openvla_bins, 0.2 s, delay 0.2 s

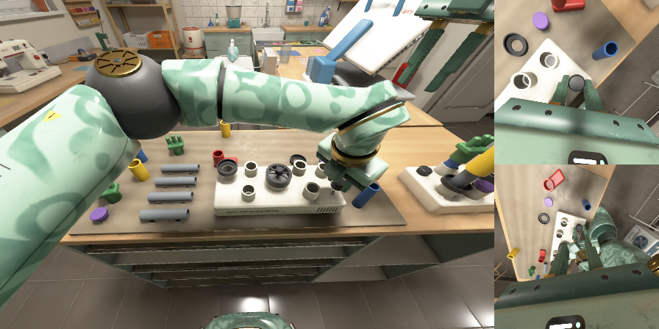R 285 -139 271, -15 75 65, 52 61 -59, 30. L 221 41 396, 28 51 81, 53 62 -58, 29. Base. Camera 429, 0 -69 -72

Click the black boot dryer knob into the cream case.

128 128 128 128 128 128 70 128 129 127 128 128 128 44 128 128 128
